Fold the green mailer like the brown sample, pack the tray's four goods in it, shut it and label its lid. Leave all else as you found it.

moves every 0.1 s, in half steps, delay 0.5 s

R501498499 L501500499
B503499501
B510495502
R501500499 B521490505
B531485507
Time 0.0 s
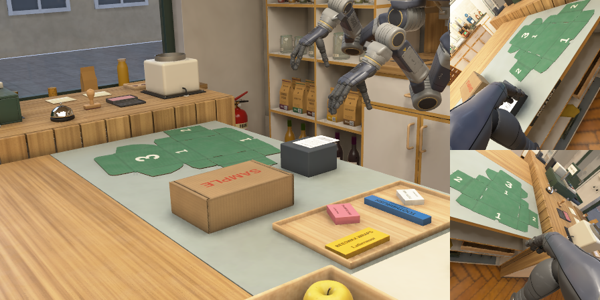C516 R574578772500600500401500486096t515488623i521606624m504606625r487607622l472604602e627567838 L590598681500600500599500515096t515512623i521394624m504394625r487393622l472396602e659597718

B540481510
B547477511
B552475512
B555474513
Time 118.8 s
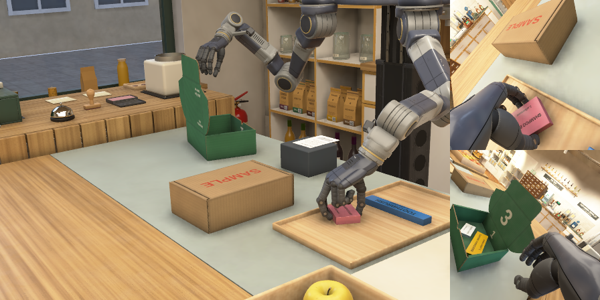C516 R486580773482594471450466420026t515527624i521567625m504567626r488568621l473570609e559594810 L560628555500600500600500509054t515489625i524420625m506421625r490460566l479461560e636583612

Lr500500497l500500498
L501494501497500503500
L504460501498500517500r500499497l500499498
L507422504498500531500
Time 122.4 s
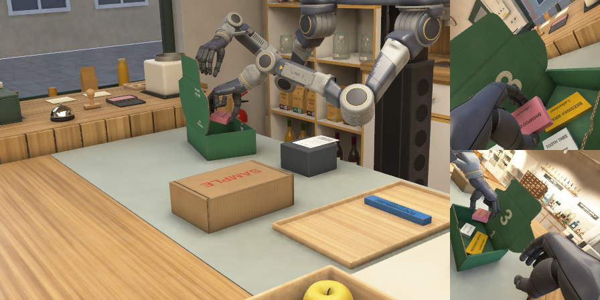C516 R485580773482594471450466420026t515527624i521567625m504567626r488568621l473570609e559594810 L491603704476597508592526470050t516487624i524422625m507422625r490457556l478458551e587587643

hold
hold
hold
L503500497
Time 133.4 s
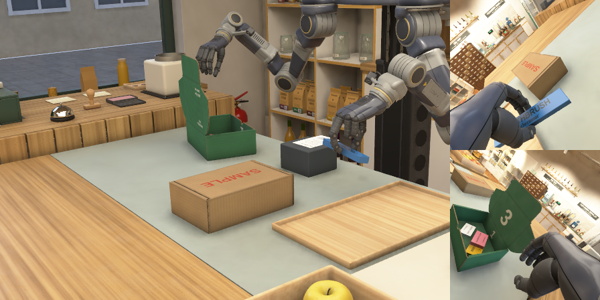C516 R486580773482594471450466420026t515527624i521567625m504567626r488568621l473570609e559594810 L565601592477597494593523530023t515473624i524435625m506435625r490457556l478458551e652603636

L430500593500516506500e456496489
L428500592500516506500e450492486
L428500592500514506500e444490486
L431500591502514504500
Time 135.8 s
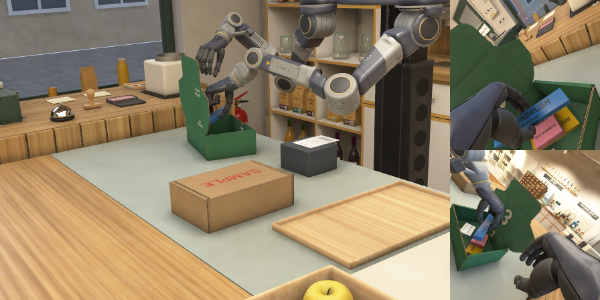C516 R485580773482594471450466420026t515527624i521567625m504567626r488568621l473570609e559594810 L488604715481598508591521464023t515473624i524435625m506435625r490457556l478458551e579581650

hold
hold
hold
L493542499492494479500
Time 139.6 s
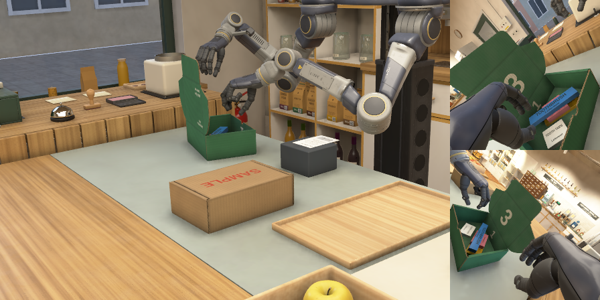C516 R486580773482594471450466420026t515527624i521567625m504567626r488568621l473570609e559594810 L505597697467594512587535467027t515474624i523432625m506432625r490460565l479461559e597592637

L558490426500490503500e574522503
L560490422500488503500e575524510
L561494417500486503500e573522519
L562494413500484503500
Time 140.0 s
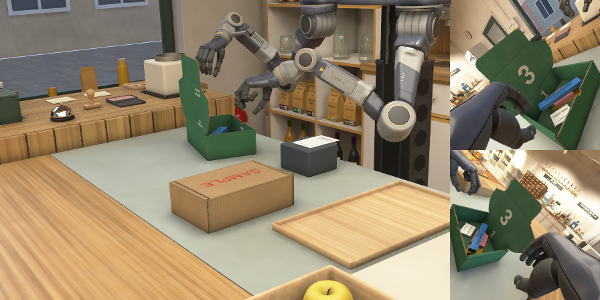C516 R486580773482594471450466420026t515527624i521567625m504567626r488568621l473570609e559594810 L516594683462592512587540471027t515474624i523432625m506432625r490460565l479461559e611598633

L565494407500482500500
L568496404500480500500
L572498400500476500500
L573498396501474499500e544512544
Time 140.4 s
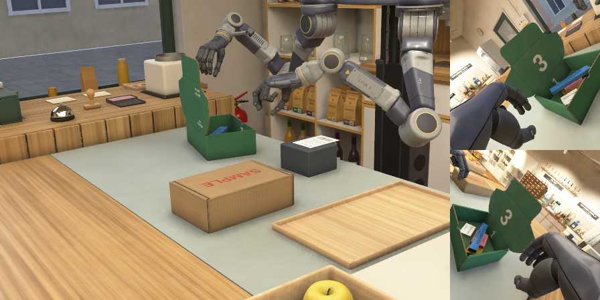C516 R486580773482594471450466420026t515527624i521567625m504567626r488568621l473570609e559594810 L528592667459591508588542479027t515474624i523432625m506432625r490460565l479461559e628603635

L574498391503472500500e537508537
L573500396501470501500e528504532
L547500435500480500500e513504515
L518500478e503500500
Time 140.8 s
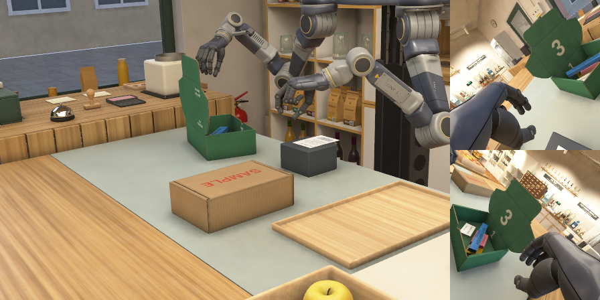C516 R486580773482594471450466420026t515527624i521567625m504567626r488568621l473570609e559594810 L542591646456590502590544493027t515474624i523432625m506432625r490460565l479461559e643608643

Le501496496
hold
hold
B499500499
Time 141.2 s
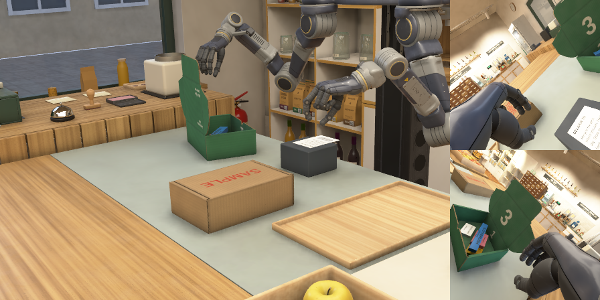C516 R486580773482594471450466420026t515527624i521567625m504567626r488568621l473570609e559594810 L558591624456589494589545512027t515474624i523432625m506432625r490460565l479461559e651611653

B493496492
B480490478
B467483463
B457478453
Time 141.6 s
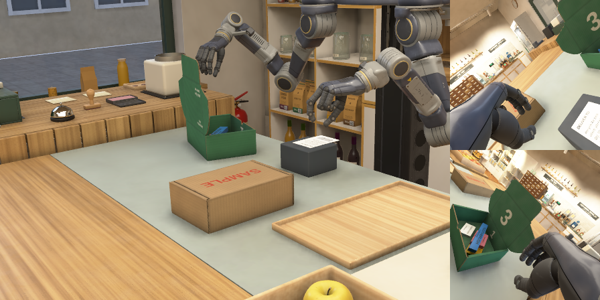C516 R486580773482594471450466420026t515527624i521567625m504567626r488568621l473570609e559594810 L558591623456590494589544513027t515474624i523432625m506432625r490460565l479461559e652611653

B451475447
B450475446
B455477451
B464482461
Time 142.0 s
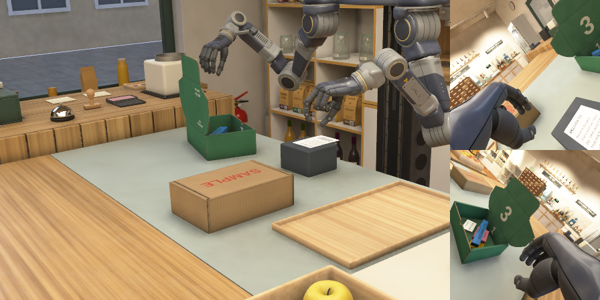C516 R490580783481594473447467422026t515527624i521567625m504567626r488568621l473570609e563594815 L556592630456590496590544509027t515474624i523432625m506432625r490460565l479461559e652611656

B476488473
B490495488
L494504492501500499500
L493504493
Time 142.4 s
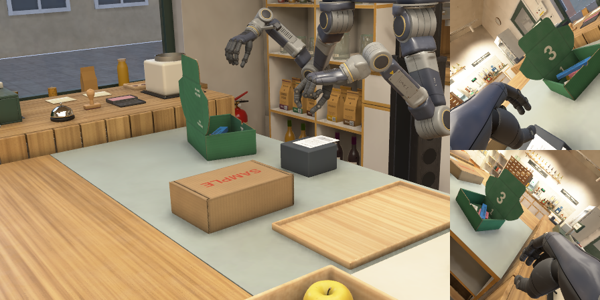C516 R514580826476594475435465432026t515527624i521567625m504567626r488568621l473570609e590594843 L555591665456590502590544494027t515474624i523432625m506432625r490460565l479461559e652611673

hold
hold
hold
hold
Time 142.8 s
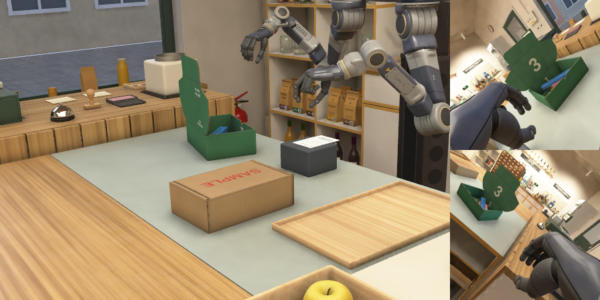C516 R527579842474594476431465437026t515527624i521567625m504567626r488568621l473570609e606594857 L556590678456590505589544488027t515474624i523432625m506432625r490460565l479461559e654611681

hold
hold
hold
hold
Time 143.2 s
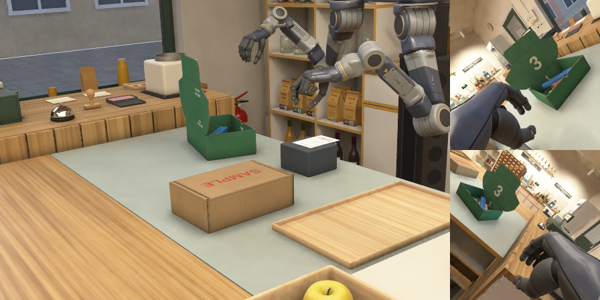C516 R525580840475594477431466436026t515527624i521567625m504567626r488568621l473570609e606594856 L555591677457590506589544488027t515474624i523432625m506432625r490460565l479461559e653611680

Lt500504501i500495502m500499501r500500501
Lt500514502i500483503m500490502r499502512l501502505
Lt500525502i499475502m499479503r498491538l501501523
Lt500529499i498469497m498474501r495459554l497480545
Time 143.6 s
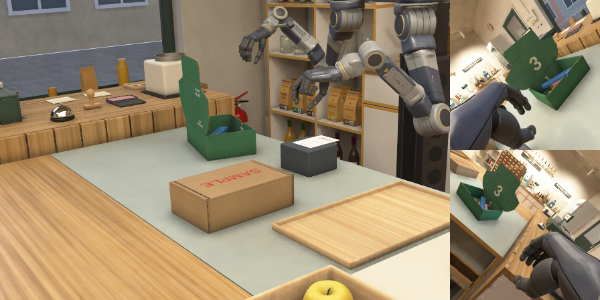C516 R525580840475594477431466436026t515527624i521567625m504567626r488568621l473570609e606594857 L555591677457590506589544488027t515474624i523432625m506432625r490460565l479461559e654611680

Lt500526497i498478496m498473499r498436543l491445542
Li498488497r499442519l491440523
Li499496499m500489498l496456500
Li500498499r501488498l500480493
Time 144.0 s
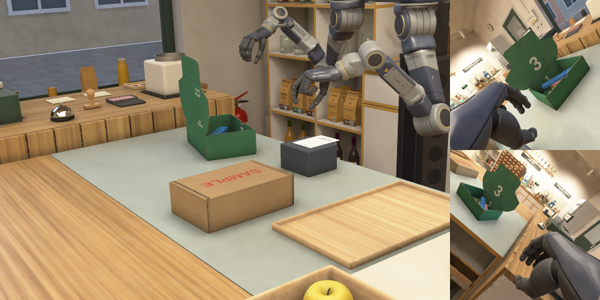C516 R525580841475594477431466436026t515527624i521567625m504567626r488568621l473570609e606594857 L555591677457590506589544488042t515481626i524422628m506427626r490462572l479462562e654611680

Li500499500r500496499l501491495
R500496494t500496500i500503501m500503500r500503500l499503500 Lt500498501i500503501m500502500r500503500l500501500
R489480459t500495500i500505501m500505500r500505500l499505500 Lt500489501i500510501m500511500r500512500l501509505
R476464417499500501500 Li500513501m500512500r500512500l500511505
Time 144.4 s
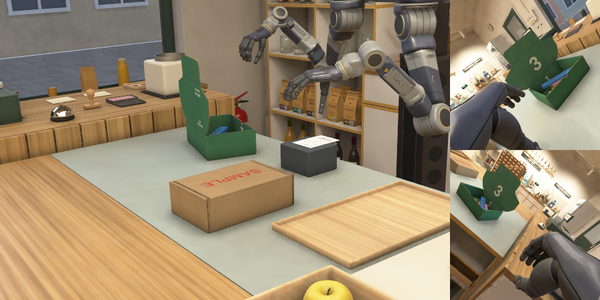C516 R525580841475594477431466436026t515527624i521567625m504567626r488568621l473570609e606594857 L555591677457590506589544488096t515511623i521395624m504397626r487400623l471409608e654611680

R470456395499502501500 Lt500487501i500512500m500511500r500511500l500511503
R467456392500504503500 Li500509499m500512500r500512500l500509502
R464458395499504504500e444474508 Li500510500m500512500r500512500l500513500
R463460397497504503500e437468506 Lt500498498i500511500m500512500r500512500l500511500
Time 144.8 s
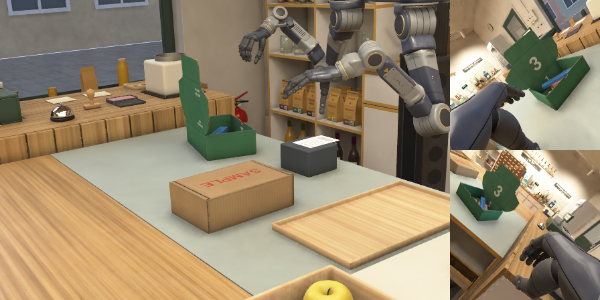C516 R525579839475594477431466437029t515525624i521568625m504569626r488569621l473571609e606594857 L555591677457590506589544488096t515511623i521396625m504395625r488396622l472401605e654611680

R461462398499506501500e428464498 Lt500493499i500512500m500512500r500512500l500503500
R460464397499506501500e422460490 Lt500491500i500510500m500505500r500505500l500503500
R458466398497506503500 Lt500489500i500505500m500505500r500505500
R457468400497508503500 Lt500489500i500502500m499504500
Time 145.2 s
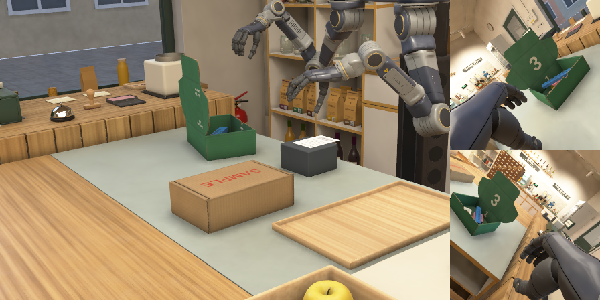C516 R517570817474594477430465438035t515522624i521572626m504572626r488573621l472575609e596591857 L555591677457590506589544488069t515496626i521412625m504411626r488412622l473415609e654611680

R454470400499510501500 Lt500494499i500505499m500504499
R454472400499510501500 Lt500499500i500501500m500502500
R453476401499510501500 Lt500496500i500502500m500502500
R450478401500510503500e430450440 Lt501485498i500506499m500504499
